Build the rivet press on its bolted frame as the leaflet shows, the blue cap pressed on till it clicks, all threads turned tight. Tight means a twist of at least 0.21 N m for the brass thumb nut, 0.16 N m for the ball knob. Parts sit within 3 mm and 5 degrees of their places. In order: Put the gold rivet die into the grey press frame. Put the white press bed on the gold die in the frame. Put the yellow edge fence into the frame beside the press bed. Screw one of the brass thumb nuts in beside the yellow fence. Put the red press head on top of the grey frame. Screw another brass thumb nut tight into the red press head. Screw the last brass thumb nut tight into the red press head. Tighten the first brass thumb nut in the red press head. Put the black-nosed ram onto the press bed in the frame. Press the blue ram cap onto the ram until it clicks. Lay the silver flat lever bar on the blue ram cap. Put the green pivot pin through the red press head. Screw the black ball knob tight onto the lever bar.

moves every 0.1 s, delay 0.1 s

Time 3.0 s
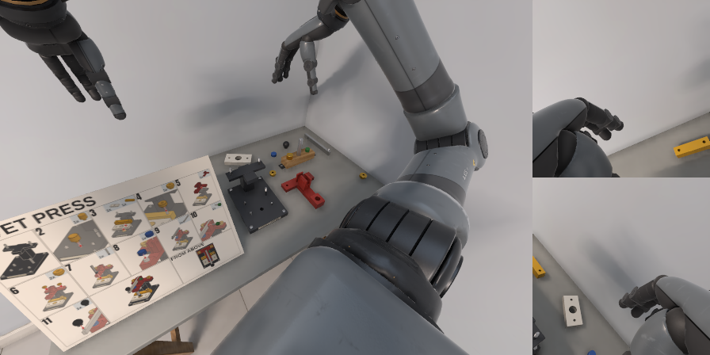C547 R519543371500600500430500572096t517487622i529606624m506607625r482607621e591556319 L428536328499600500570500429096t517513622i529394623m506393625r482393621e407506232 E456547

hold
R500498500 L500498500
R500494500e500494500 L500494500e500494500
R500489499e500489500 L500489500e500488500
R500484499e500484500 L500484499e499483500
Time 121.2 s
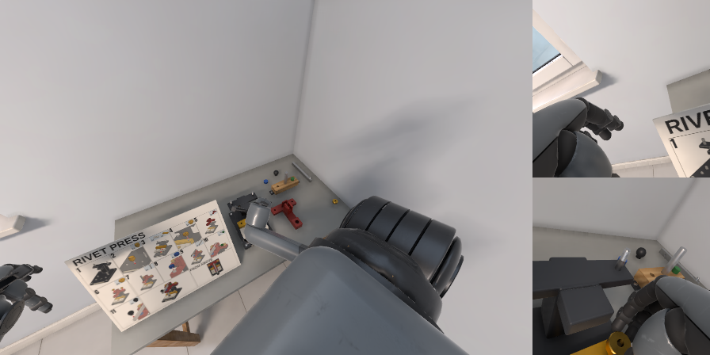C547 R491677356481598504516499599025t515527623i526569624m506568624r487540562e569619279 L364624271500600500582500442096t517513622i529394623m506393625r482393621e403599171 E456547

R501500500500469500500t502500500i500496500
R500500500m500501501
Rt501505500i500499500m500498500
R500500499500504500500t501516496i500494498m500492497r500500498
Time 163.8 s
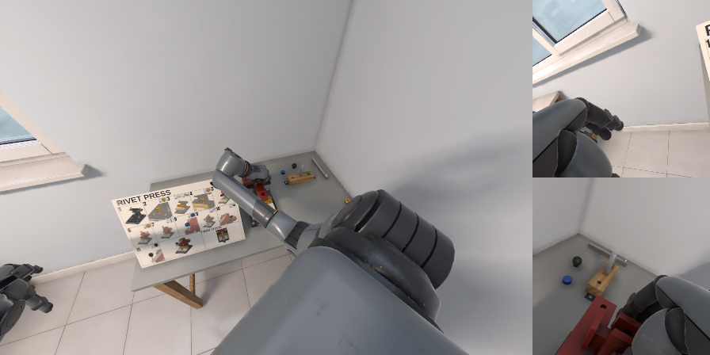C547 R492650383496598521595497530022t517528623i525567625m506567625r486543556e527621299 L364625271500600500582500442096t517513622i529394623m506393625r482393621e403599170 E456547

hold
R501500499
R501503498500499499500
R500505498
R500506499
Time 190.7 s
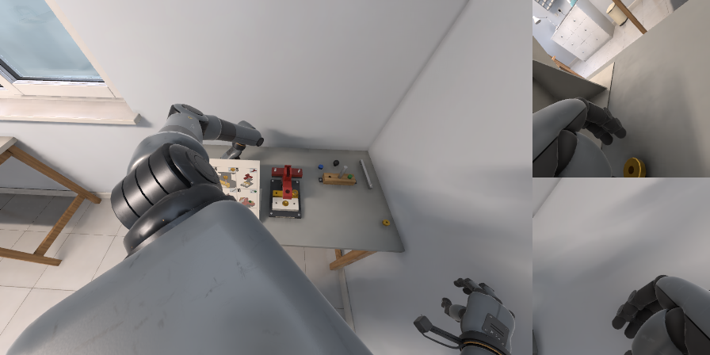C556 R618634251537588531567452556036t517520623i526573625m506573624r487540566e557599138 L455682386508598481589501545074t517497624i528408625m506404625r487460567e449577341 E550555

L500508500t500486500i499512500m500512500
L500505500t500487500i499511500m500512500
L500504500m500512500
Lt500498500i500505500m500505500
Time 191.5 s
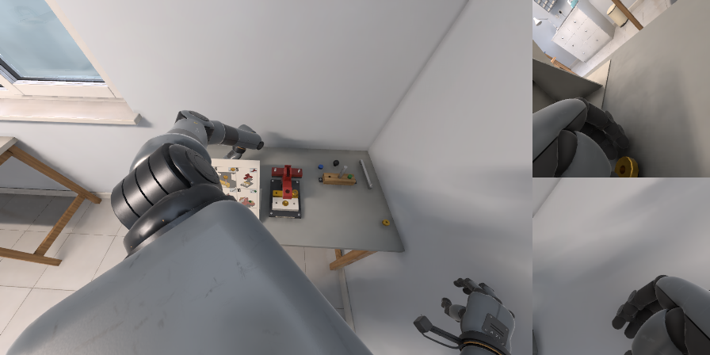C556 R617634251537588531567452556036t517520623i526573625m506573624r487540566e557599138 L455685386507598481589502545039t517480624i526422625m506426625r487460567e452581341 E550555

L502503500500500499500t500495500i499513500m500505500
L502503500t500495500i499507500m500505500
Lt500498499i500503499m500502499
Lt501485496i499507498m500509497r500500498
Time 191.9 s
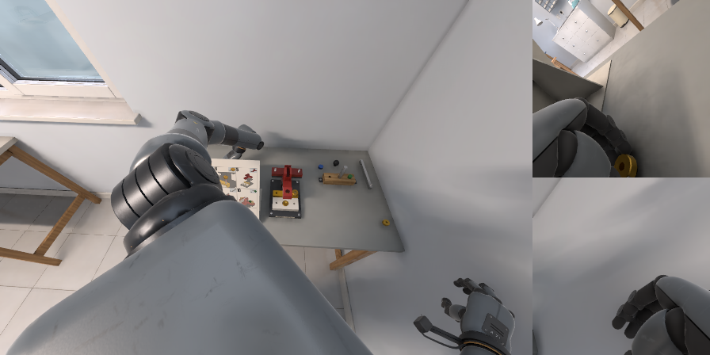C556 R617634251537588531567452556036t517520623i526573625m506573624r487540566e557599138 L455685386507598481589503545024t517473624i525432626m506434625r487460567e452581341 E550555

Lt502472490i499514496m500514494r500500497
Lt503468487i499517495m500517493
Lr500500497
Lt503472488i499518494r500500497
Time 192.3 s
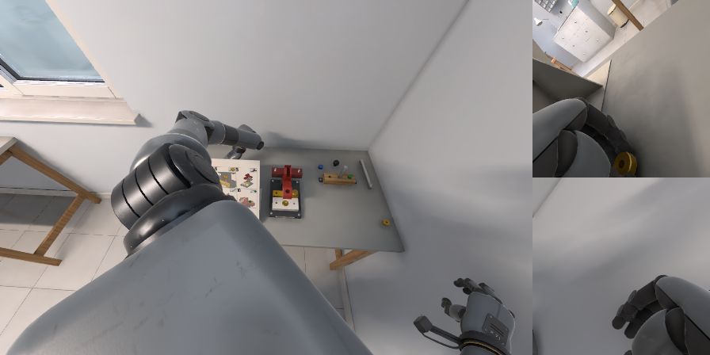C556 R617634251537588531567452556036t517520623i526573625m506573624r487540566e557599138 L455685386507598481589502545018t517469623i525432625m506436624r487460564e452581341 E550555

Lt503473489
Lt503475490i499516495m500514494r500500497
Lt503477491i499515496
L502500500t503479492i499513496m500512495r500500497
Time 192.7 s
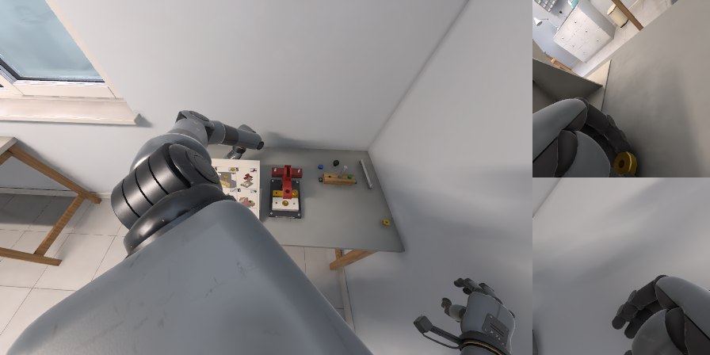C556 R617634251537588531567452556036t517520623i526573625m506573624r487540566e557599138 L455685386507598481589502545018t517469623i525433625m506436624r487460561e452581341 E550555

L502495500t503479493i499513497r500499497
L502488501500502499500t503480494i499512497m500511496e494486504
L502480501500504500500
L506473501500507500500m500510496r500499499
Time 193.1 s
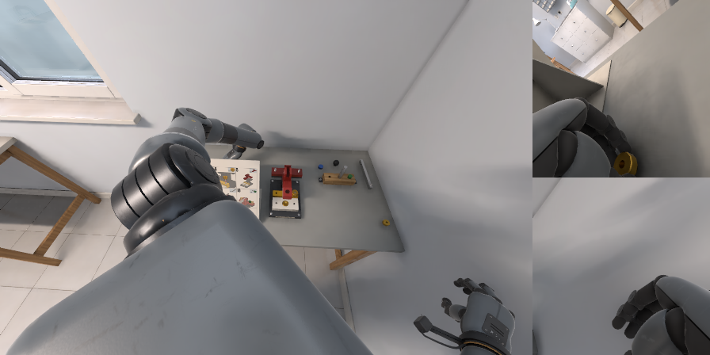C556 R618634251537588531567452557036t517520623i526573625m506573624r487540566e557599137 L455683385508598481590502544019t517470623i525433625m506436624r487459558e450578341 E550555

L511467501500511500500t502481494i499510497m500509496
L519465503500514500500t501482494r500499499
L527467503499516500500t501483495i499509498m500508497
L533473504499517500500t501484495
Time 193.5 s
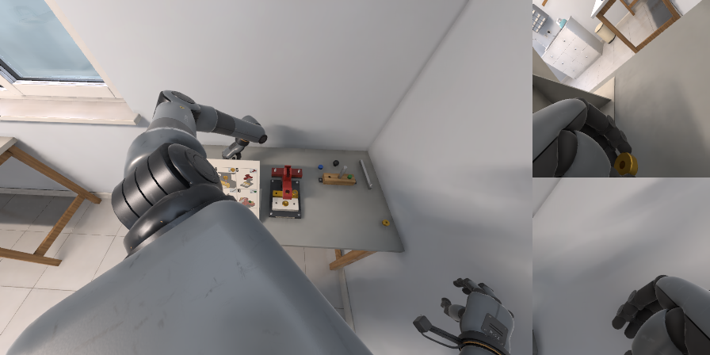C556 R618634251537588531567452556036t517520623i526573625m506573624r487540566e557599138 L460670386505598480595502530019t517470624i525433625m506437624r487458557e445568343 E550555

L536479505500517500500t502482495
L536484505500517499500
L535487504500517499500t502483495
L534489502500518500500
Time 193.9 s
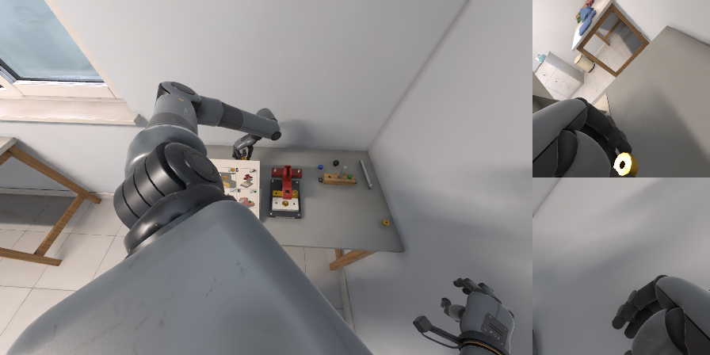C556 R617634251537588531567452556036t517520623i526573625m506573624r487540566e556599138 L475660388500598479600501504019t517470624i525433625m506436625r486458556e448564345 E550555

L534490501500518500500t501485496m500508497
L534490500500518500500i499508498m500507497
L533490497500517500500t501486496
L532489494500517499500
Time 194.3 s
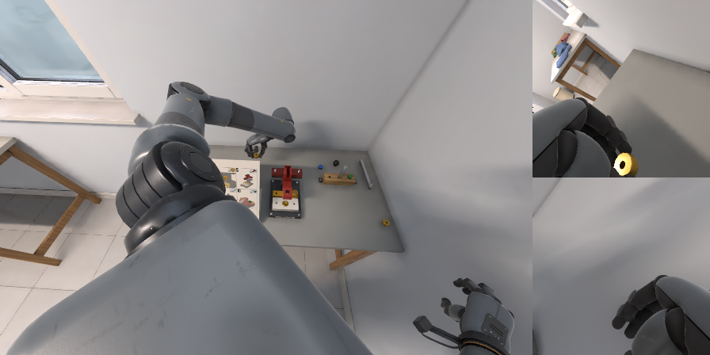C556 R617634251537588531567452557036t517520623i526573625m506573624r487540566e557599138 L490656389494598480597501477019t517471624i525433625m506437625r486458556e453565346 E550555

L532489492500518499500
L531490490500518500500e510496503
L531489488500517500500
L531489485500517499500
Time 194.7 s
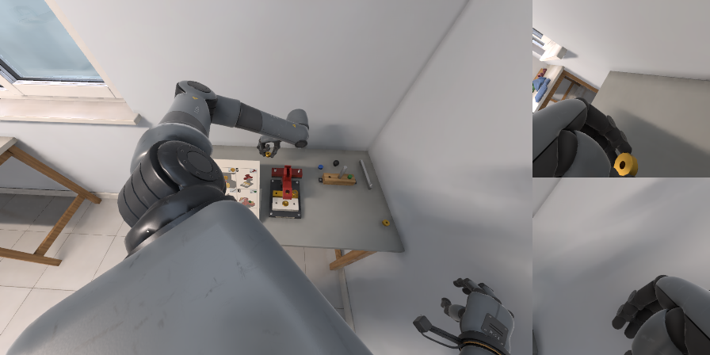C556 R618634251537588531567452557036t517520623i526573625m506573624r487540566e557599138 L503651386489598482588501452019t517471624i525433625m506437624r486458556e457565347 E550555

L530489482500517499500
L530489479500517500500
L531488476500518500500
L532490475500517500500
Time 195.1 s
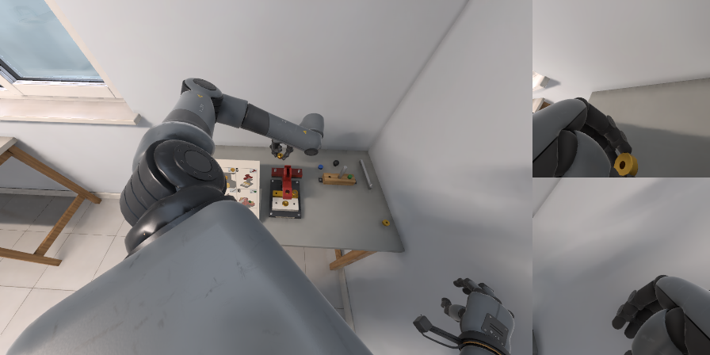C556 R617634251537588531567452557036t517520623i526573625m506573624r487540566e557599137 L517647379485598485573500431019t517471624i525433625m506436624r486458556e461564348 E550555

L533493473500516500500
L532498475500514500500e518504501
L528505479500512500500
L519511485499508500500
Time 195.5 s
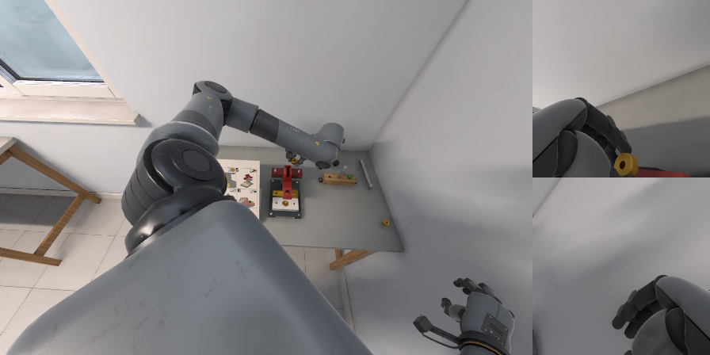C556 R617634251537588531567452557036t517520623i526573625m506573624r487540566e557599138 L531643368482598489554500416019t517471624i525433625m506437624r486458556e467566349 E550555

L509514492499505499500
L503512497500503499500
L500506499
hold
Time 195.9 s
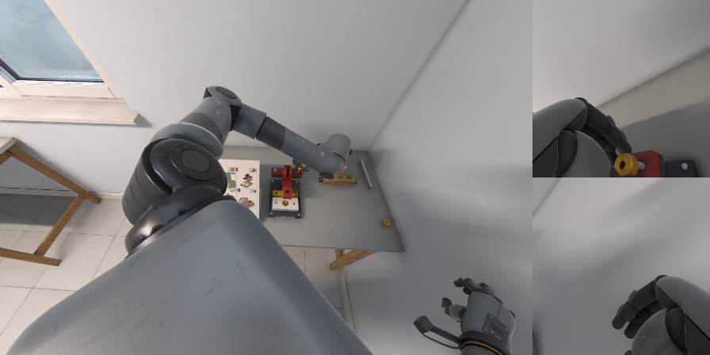C556 R617634251537588531567452557036t517520623i526573625m506573624r487540566e557599137 L536648364481598490546500411019t517471624i525433625m506436624r486458556e472569348 E550555

hold
hold
L499500501501500500500
L498501502503500499500
L498502503504500499500
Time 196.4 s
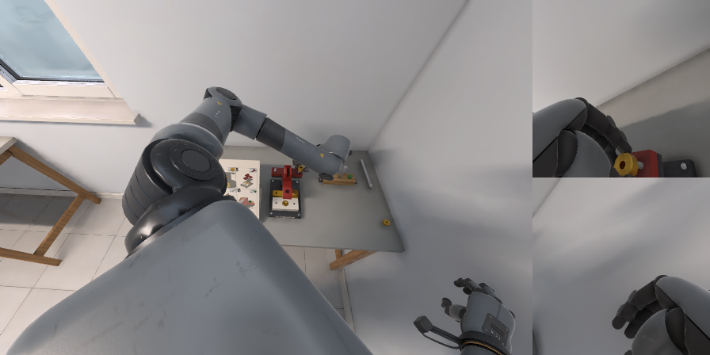C556 R617634251537588531567452557036t517520623i526573625m506573624r487540566e557599137 L536649364482598491546500411019t517471624i525433625m506437624r486458556e471569348 E550555

L498502503503500499500
L499502502
L500502501
L501502500
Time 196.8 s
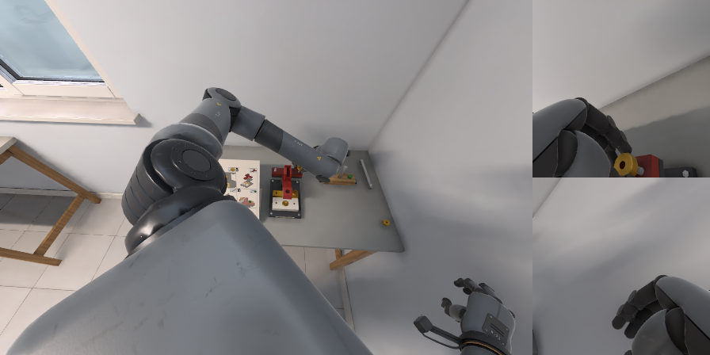C556 R617634251537588531567452557036t517520623i526573625m506573624r487540566e557599137 L535650365483598495546503411019t517471624i525433625m506437624r486458556e471570348 E550555

L502501500
L501500501
L499500501
L497500501
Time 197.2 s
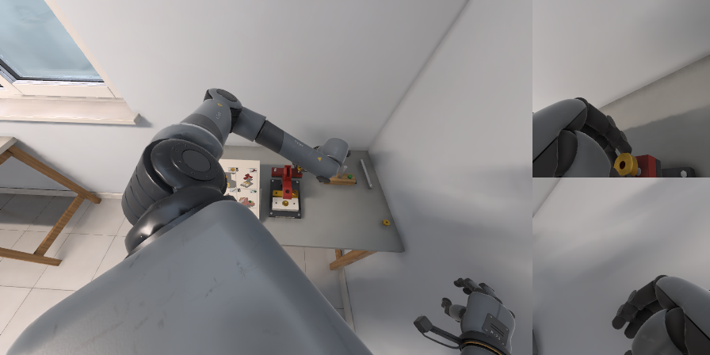C556 R617634251537588531567452557036t517520623i526573625m506573624r487540566e557599137 L536650365483598495545503411019t517471624i525433625m506437624r486458556e471570348 E550555

L497501499
L499501498
L500500498
L501500499
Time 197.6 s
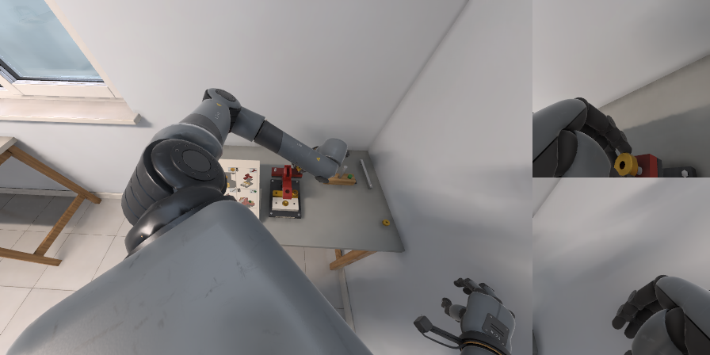C556 R617634251537588531567452557036t517520623i526573625m506573624r487540566e557599137 L535651365483598495546503411019t517471624i525433625m506437624r486458556e471570348 E550555

L502501499
L501502500
L500503500
L499504500t501485495
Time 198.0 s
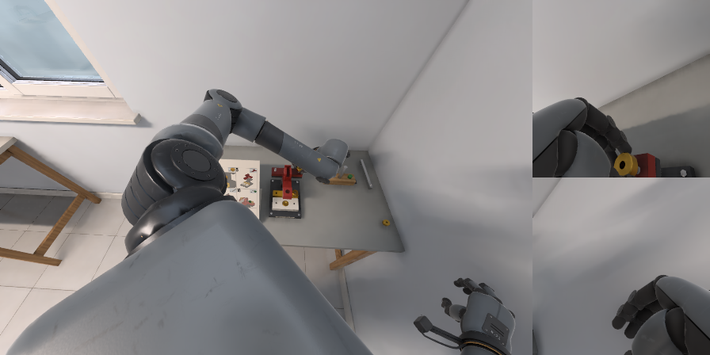C556 R617634251537588531567452557036t517520623i526573625m506573624r487540566e557599137 L536651365483598495546503411019t517471624i525433625m506436624r486458556e471571347 E550555

L499503500
L500502500
Lt502483495i499510497m500508497
Lt503480494i499511497m500509497
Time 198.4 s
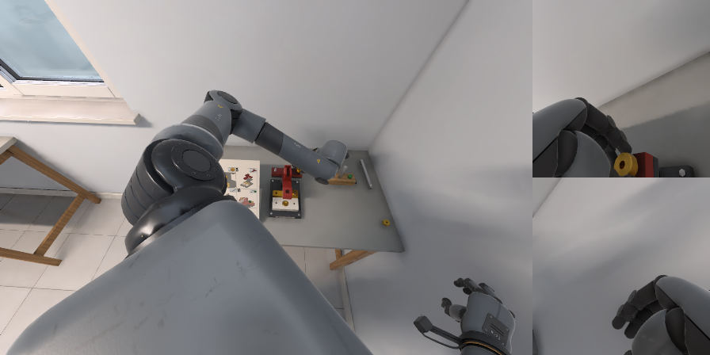C556 R617634251537588531567452557036t517520623i526573625m506573624r487540566e557599137 L535653365483598495546503411019t517470623i525433625m506437624r486458556e471571347 E550555

Lt503479493i499512496m500510496
L500500500500504500500t502484495i499509497m500508497
L501500501498521501500t501495499i500503499m500503499
L501501501497539502500t499500500i500500501m500499500e480481504
L501501500498547501500t500499500m500500499
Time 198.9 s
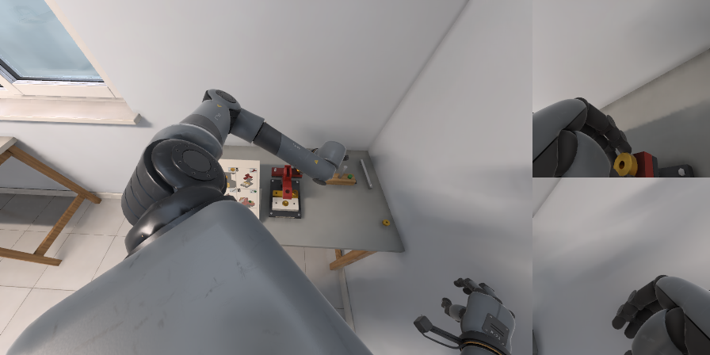C556 R617634251537588531567452557036t517520623i526573625m506573624r487540566e557599137 L535653365481598496533502406019t517471623i525433625m506437624r486458556e469570348 E550555

L500501499499547501500m500501500
L499501499499547500500m500501500
L499501499500547500500i500501499
L499500499500547499500e471477495
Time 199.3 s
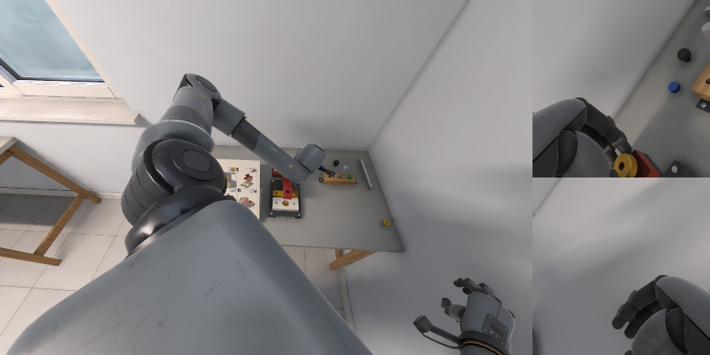C556 R618634251537588531567452557036t517520623i526573625m506573624r487540566e557599138 L535653365480598507464500407022t516473624i525432626m506436625r486458556e457561348 E550555

L498500499499544499500t500499499i500499499m500499500
L498500500499528500500t500503499i501494499m500495499
L499501500500507500500t500504499i501494499m500494499
L502501500500482499500
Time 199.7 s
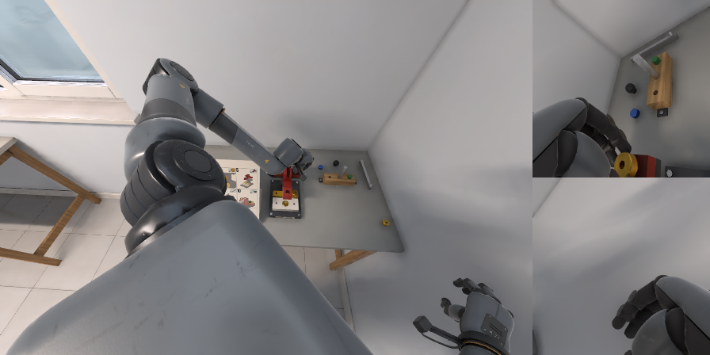C556 R618634251537588531567452557036t517520623i526573625m506573624r487540566e557599138 L535653365487598517418499443024t517473623i526430625m506434625r486458556e447554346 E550555

L503500501499462499500t500502500i500500501r500501503e519515505
L503500501499453500500t500501501i500502501r500501505
L503499501500451500500r500501505
L501500501500451501500i500502500m500500501r500501506e534522503
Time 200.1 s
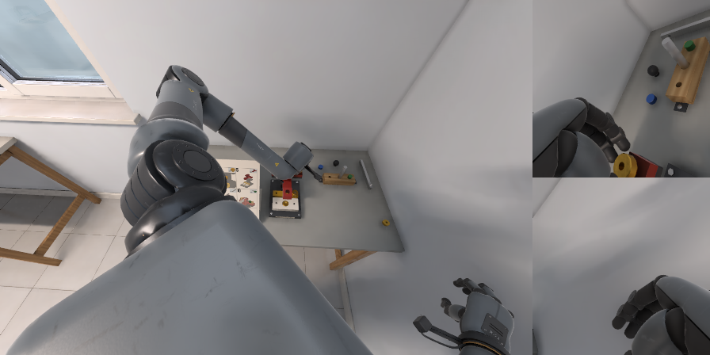C556 R617634251537588531567452556036t517520623i526573625m506573624r487540566e557599138 L535653366483598509451500413032t517476623i526427625m506429624r487458559e454559348 E550555

L500500501500451501500r500501505
L501499501501451501500r500501505
L500499501500454501500t500497500i500504500m500503500e530518497
L500499500500471501500t500495500i499506500m500506500
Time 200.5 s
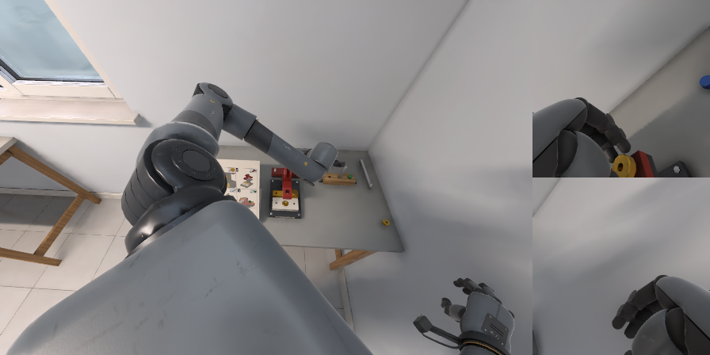C556 R617634251537588531567452556036t517520623i526573625m506573624r487540566e557599138 L536653366481598496520500402031t517477624i526429625m506429625r487460565e467568348 E550555

Lt500497500i500503500m500503500
Lt501490498i500505499m500505499r500500499
L500500500500504500500t502481494i499509497m500508496r500500497
L500500499500520500500t502480494i499510497m500509496
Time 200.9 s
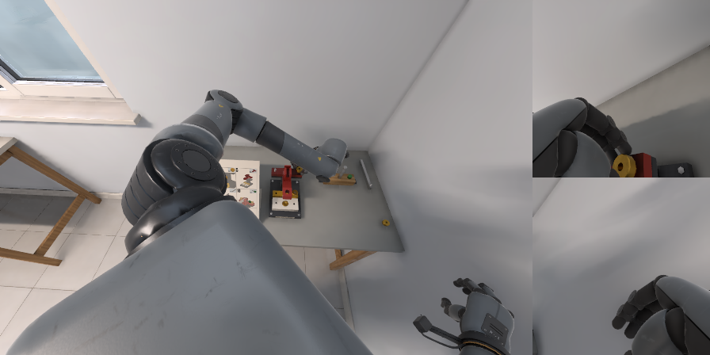C556 R617634251537588531567452557036t517520623i526573625m506573624r487540566e557599137 L536653365482598491544500410023t517473624i525433625m506433625r487460567e472571347 E550555

L499500499500537500500i499511497m500509496r500500497e478483504
L499499499500546500500m500509497r500500497
L498499499500547500500i499510497m500508497r500500497
L498500499500547500500t502483495i499509498m500507498r500500497
